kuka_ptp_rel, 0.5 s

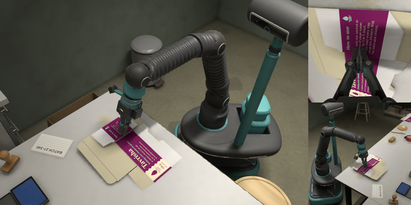R joints -44 15 72 -4 75 88, 499 404 799, 26 16 -95, -65 -71 -29, 0. Torso joints 112. Camera 386 1005 1559, 0 -70 -72, -100 -1 0

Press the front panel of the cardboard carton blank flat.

PTP_REL {A1 4.13, A2 -1.15, A3 -8.96, A4 3.36, A5 8.47, A6 -7.93}
GRIP(73.3)
